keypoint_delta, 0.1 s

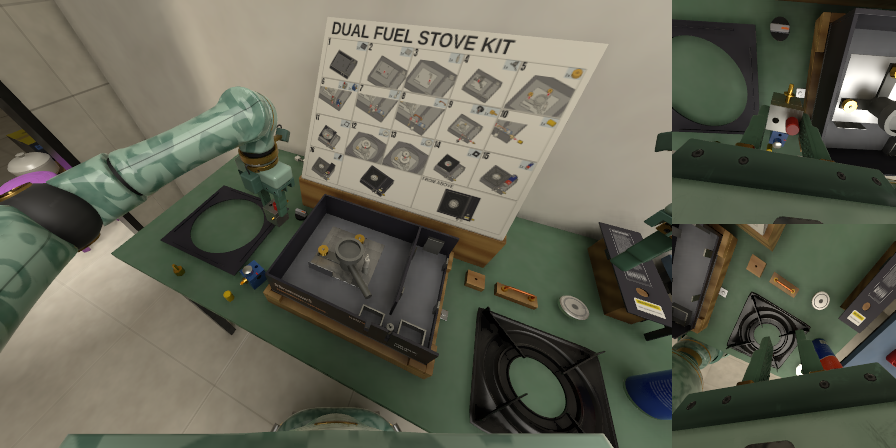R 425 288 182, 1 100 0, 94 -1 34, 32. L -141 391 383, 0 100 0, 82 0 -57, 39. Base. Head 0 50. Camera 545, 0 76 64, 100 0 0

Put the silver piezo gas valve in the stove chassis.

R500500500 L511466489485501495515501500 B500500500
